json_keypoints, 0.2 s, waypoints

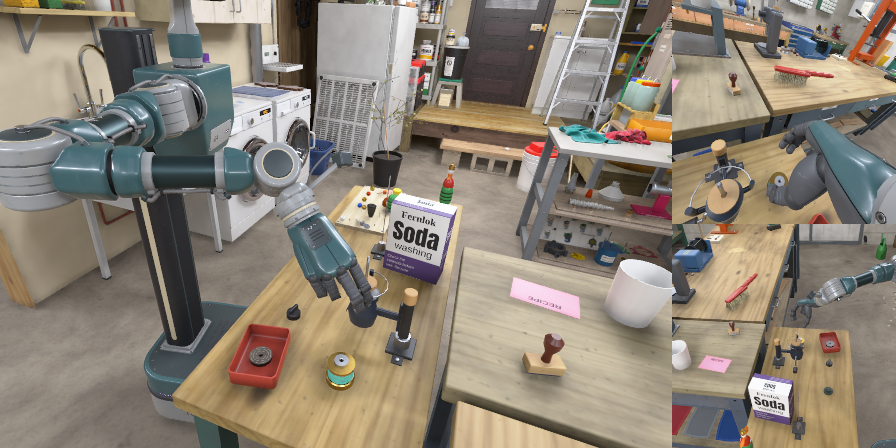R 515 -452 177, 32 18 -93, 55 -83 2, 54, tips 15 13 124, 24 81 125, 6 82 125, -10 40 66, -21 39 60. Camera 539 -923 558, -10 87 -49, 99 14 5
{"arm": {"points": [477.3, -474.3, 289.1, 494.8, -421.3, 176.6, 535.6, -483.0, 178.2], "thumb": [15.0, 12.6, 124.1], "index": [23.6, 81.4, 125.5], "middle": [6.3, 81.7, 125.3], "ring": [-9.5, 39.9, 65.6], "little": [-21.1, 39.2, 59.6]}}

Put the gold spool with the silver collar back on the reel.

{"arm": {"points": [460.4, -505.2, 230.1, 490.9, -441.6, 126.2, 532.5, -502.6, 127.3], "thumb": [15.0, 12.4, 124.1], "index": [23.6, 81.0, 125.5], "middle": [6.3, 81.5, 125.2], "ring": [-9.5, 39.9, 65.5], "little": [-20.7, 39.1, 60.0]}}
